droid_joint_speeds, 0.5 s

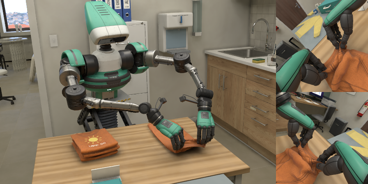R joints 79 19 -81 68 -124 39 -134, 668 44 59, 6 34 -94, 95 26 15, 0, tips 17 36 125, 22 52 126, 7 50 126, -13 47 122, -28 49 110. L joints 98 31 -111 58 121 -35 -22, 685 144 52, -1 -10 -100, -80 60 -5, 0, tips 15 -34 124, 21 -48 125, 4 -49 126, -13 -47 122, -28 -49 109. Torso joints 228. Base. Camera 1564 -676 641, -83 48 -28, 51 86 -4

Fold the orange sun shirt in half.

[0.04, 0.10, -0.02, 0.33, -0.20, 0.18, 0.25, 1.00, 0.000, 0.000, 0.000, 0.000, 0.000, 0.000, 0.000, 0.000, 0.000, 0.000, 0.000, 0.000, 0.000, 0.000, 0.000, 0.10, 0.24, -0.01, 0.31, 0.06, 0.04, -0.01, 1.00, 0.000, 0.000, 0.000, 0.000, 0.000, 0.000, 0.000, 0.000, 0.000, 0.000, 0.000, 0.000, 0.000, 0.000, 0.000, 0.003, 0.000, 0.000, 0.000]
